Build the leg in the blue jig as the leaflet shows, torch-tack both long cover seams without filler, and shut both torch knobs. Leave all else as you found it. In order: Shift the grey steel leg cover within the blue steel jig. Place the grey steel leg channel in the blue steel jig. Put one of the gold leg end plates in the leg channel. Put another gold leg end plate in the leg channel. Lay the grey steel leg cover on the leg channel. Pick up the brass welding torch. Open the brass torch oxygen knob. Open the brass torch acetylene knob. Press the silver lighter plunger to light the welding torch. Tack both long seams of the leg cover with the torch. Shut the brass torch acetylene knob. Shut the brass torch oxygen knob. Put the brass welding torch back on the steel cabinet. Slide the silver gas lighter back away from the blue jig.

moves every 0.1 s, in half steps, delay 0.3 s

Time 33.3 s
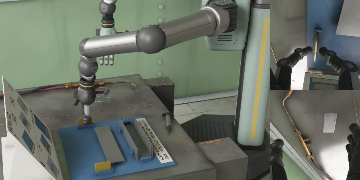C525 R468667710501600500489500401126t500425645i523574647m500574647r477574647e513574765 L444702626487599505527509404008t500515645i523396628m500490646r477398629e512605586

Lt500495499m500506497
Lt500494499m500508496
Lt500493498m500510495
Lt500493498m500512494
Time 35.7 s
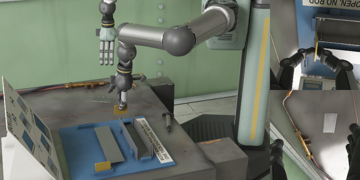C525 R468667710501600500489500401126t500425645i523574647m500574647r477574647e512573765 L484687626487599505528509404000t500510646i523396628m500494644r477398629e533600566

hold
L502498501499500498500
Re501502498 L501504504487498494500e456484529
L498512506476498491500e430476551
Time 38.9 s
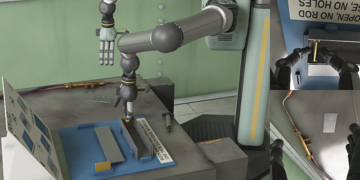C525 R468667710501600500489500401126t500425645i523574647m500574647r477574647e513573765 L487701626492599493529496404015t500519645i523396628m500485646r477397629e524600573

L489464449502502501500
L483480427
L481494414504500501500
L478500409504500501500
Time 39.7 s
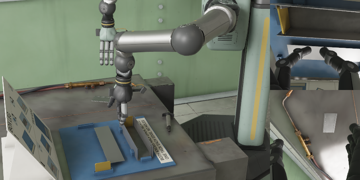C525 R468667710501600500489500401126t500425645i523574647m500574647r477574647e513573765 L482692603491600497528500404015t500519645i523396628m500485646r477397629e539598562

L478500409504500501500e519498493
L479500407e509498496
L478500409501500502500e502500499
L478500409503500503500e498500501
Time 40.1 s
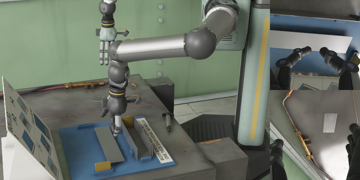C525 R468667710501600500489500401126t500425645i523574647m500574647r477574647e513573765 L476692582490599501528503404015t500519645i523396628m500485646r477397629e548600557

L479500407503500503500
L479500407503500503500
L481500414
L489498449502500501500
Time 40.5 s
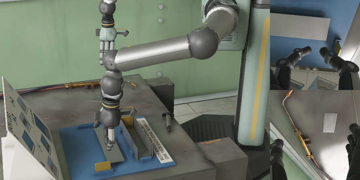C525 R468667710501600500489500401126t500425645i523574647m500574647r477574647e513574765 L471693562488599503528507404015t500519645i523396628m500485646r477397629e550599557

hold
L502496501
L502496501498500501500
hold
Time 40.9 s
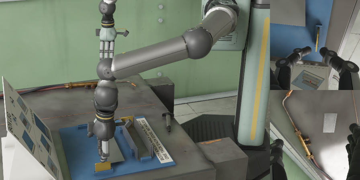C525 R468667710501600500489500401126t500425645i523574647m500574647r477574647e513574765 L468694547488599506528509404015t500519645i523396628m500485646r477397629e546600558

hold
L501510502
L501520502
L501524502
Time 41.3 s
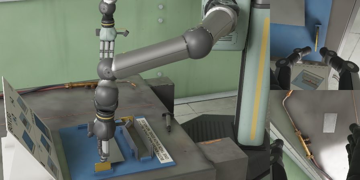C525 R468667710501600500489500401126t500425645i523574647m500574647r477574647e513574765 L468693547487599505528509404015t500519645i523396628m500485646r477397629e546600558

L501522502
L502520501
L502518501
hold
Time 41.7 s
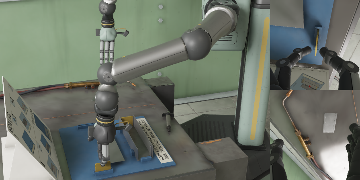C525 R468667710501600500489500401126t500425645i523574647m500574647r477574647e513574765 L468698547487599505528509404015t500519645i523396628m500485646r477397629e545601559

L501500502
hold
hold
Lt500492500m500510498
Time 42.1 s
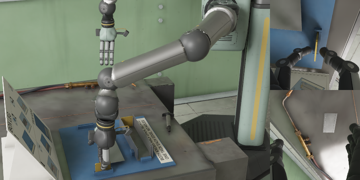C525 R468667710501600500489500401126t500425645i523574647m500574647r477574647e513574765 L468702547487599505527509404015t500519645i523396628m500485646r477397629e544602559

Lt500491500
Lm500509498
hold
Lt500496500m500504499
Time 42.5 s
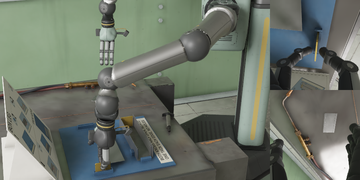C525 R468667710501600500489500401126t500425645i523574647m500574647r477574647e513574765 L468702547487599505528509404009t500516645i523396628m500489646r477397629e544602559

Lt500495499m500506498
Lt500493499m500508497
Lt500493498m500509496
Lt500492497m500511495
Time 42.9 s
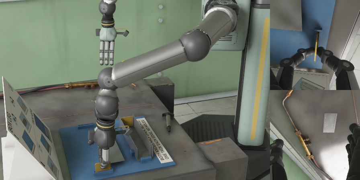C525 R468667710501600500489500401126t500425645i523574647m500574647r477574647e513574765 L468702547487599505528509404000t500511645i523396628m500493645r477397629e544602559

Lm500512494
hold
hold
L502474501
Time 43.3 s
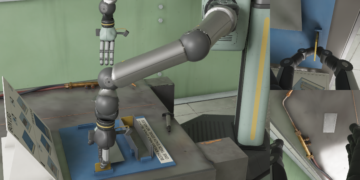C525 R468667710501600500489500401126t500425645i523574647m500574647r477574647e513574765 L468701547487599505528509404000t500510646i523396628m500494645r477397629e544602559

L502450501
L503440503
L510442509
L526454518
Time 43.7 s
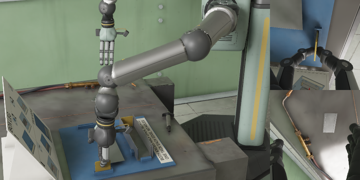C525 R468667710501600500489500401126t500425645i523574647m500574647r477574647e513574765 L468698547487599505528509404000t500510646i523396628m500494645r477397629e545602559

L545466531
L559482540
L567494544501500498500
L567500544
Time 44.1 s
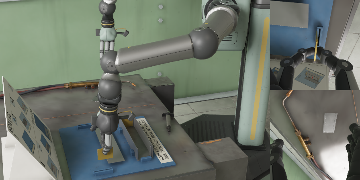C525 R468667710501600500489500401126t500425645i523574647m500574647r477574647e513574765 L472688550487599505528508404000t500510646i523396628m500494645r477397629e550599557

L566500546
L568500546
L569500544
L569500544e553516496
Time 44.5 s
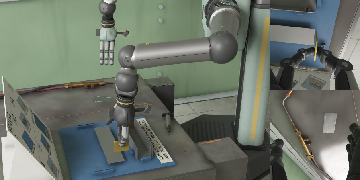C525 R468667710501600500489500401126t500425645i523574647m500574647r477574647e513574765 L486687559488599505528508404000t500510646i523396628m500494645r477397629e564602552

L561500542501500498500
L538500527
hold
L502498501
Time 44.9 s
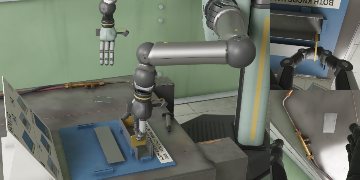C525 R468667710501600500489500401126t500425645i523574647m500574647r477574647e513574765 L500687569488599505528508404000t500510646i523396628m500494645r477397629e578605551

hold
L502498501498500499500
L501502502492500498500
L501510502484500498500
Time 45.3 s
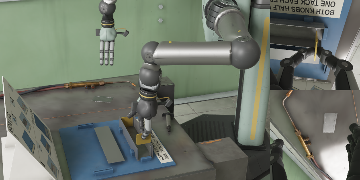C525 R468667710501600500489500401126t500425645i523574647m500574647r477574647e513574765 L503688571489599505528508404000t500510646i523396628m500494645r477397629e581606551

L501514502
L501516502
L502518501
L502522501
